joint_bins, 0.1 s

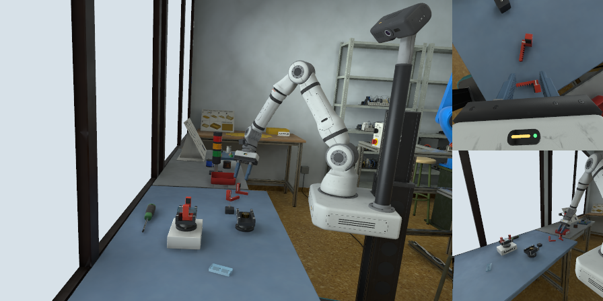R joints 22 27 123 -134 -45 -135, 492 -55 89, 14 50 -86, 96 -26 0, 46. Torso joints 491. Base. Camera 295 1345 469, 19 -97 -18, -98 -20 6

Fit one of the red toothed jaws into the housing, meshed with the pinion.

132 133 122 124 124 124 106 128 128 128 128
